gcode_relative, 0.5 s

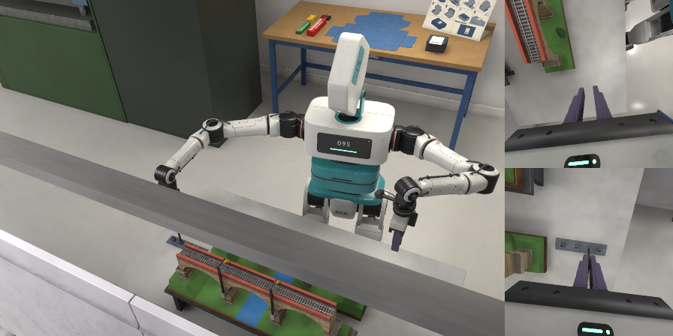R 468 -604 126, 3 -1 -100, -17 -98 0, 5. L 440 239 223, 0 0 -100, -98 18 0, 21. Base. Camera 1513 180 1444, -71 -29 -64, -32 94 -8

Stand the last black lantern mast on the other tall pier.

T1 G91 G1 X6.5 Y23.0 Z48.7 A0.0 B0.0 C0.0 S4.5
